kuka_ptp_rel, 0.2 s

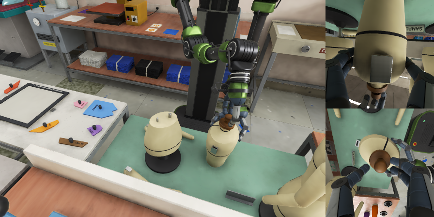R joints -35 47 70 -13 -79 -161, 660 154 257, -1 1 -100, -97 -24 1, 45, tips 0 -32 145, 12 31 147, -12 31 147. L joints -11 -7 106 -55 -43 -46, 630 161 149, 89 -28 -36, 30 95 0, 99, tips 0 58 145, 12 -57 147, -12 -59 146. Torso joints 567. Base. Camera 1229 81 742, -72 -24 -65, -31 95 1

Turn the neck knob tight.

R: GRIP(44.0)
R: SET_thumb({thumb_x 0.0, thumb_y 3.2, thumb_z -0.8})
R: SET_index({index_x 0.0, index_y -3.2, index_z -0.2})
R: SET_middle({middle_x 0.0, middle_y -2.0, middle_z 0.1})
L: GRIP(83.8)
